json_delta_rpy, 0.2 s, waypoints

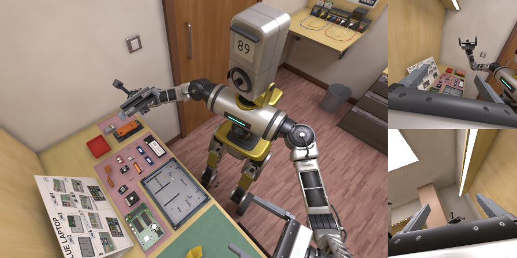R 379 -199 602, 38 70 60, 93 -30 -24, 110. L 453 205 530, 5 -100 -7, -100 -4 -3, 110. Base. Camera 596 182 1020, -46 -38 -80, -61 79 -3

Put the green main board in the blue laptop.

{"right": {"position": {"x": 44.2, "y": 10.1, "z": -31.7}, "rotation": {"roll": 4.6, "pitch": 6.9, "yaw": -7.3}}, "left": {"position": {"x": -0.2, "y": 0.0, "z": 0.0}}}
